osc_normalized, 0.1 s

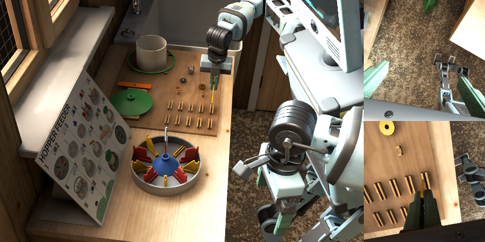R 296 -374 118, 1 1 -100, -96 26 0, 3. L 358 376 398, 0 0 -100, 0 -100 0, 110. Base. Camera 633 862 1082, -13 -73 -67, -99 15 4

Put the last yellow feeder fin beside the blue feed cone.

[0.070, 0.108, 0.064, -0.002, 0.011, -0.057, 0.99, 0.000, 0.000, 0.000, 0.000, 0.000, 0.000, -1.00, 0.000, 0.000, 0.000]
